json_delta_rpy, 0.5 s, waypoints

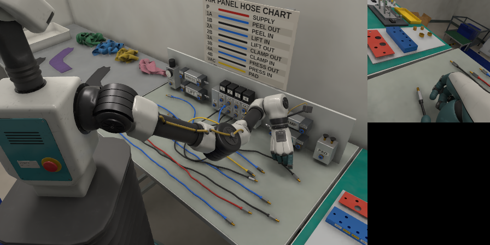R 224 -702 41, -6 -30 -95, -99 17 1, 17, tips 17 24 106, 17 69 108, 6 44 74, -10 41 66, -21 39 60. Base. Camera -535 -427 854, 77 11 -63, 8 -99 -7

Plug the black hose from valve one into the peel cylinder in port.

{"arm": {"position": {"x": -23.7, "y": -5.5, "z": -16.3}, "rotation": {"roll": -0.2, "pitch": -0.4, "yaw": -8.6}, "thumb": {"thumb_x": -0.1, "thumb_y": -0.2, "thumb_z": 0.0}, "index": {"index_x": 0.0, "index_y": 0.0, "index_z": -0.1}, "middle": {"middle_x": 0.0, "middle_y": 0.0, "middle_z": 0.1}, "ring": {"ring_x": -0.1, "ring_y": 0.2, "ring_z": -0.6}, "little": {"little_x": 0.3, "little_y": -0.1, "little_z": 0.1}}}
